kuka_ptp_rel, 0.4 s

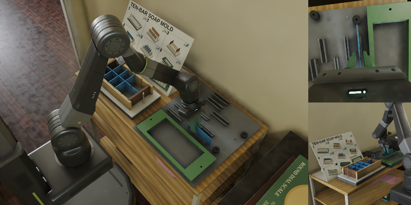R joints 19 38 94 -27 45 -90, 494 -286 774, 0 -33 -94, -100 0 0, 21. Torso joints 291. Base. Camera -101 -710 1824, 41 47 -78, 75 -66 0

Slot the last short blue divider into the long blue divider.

PTP_REL {A1 -0.01, A2 -0.03, A3 -0.04, A4 0.06, A5 0.12, A6 -0.07}
GRIP(0.2)
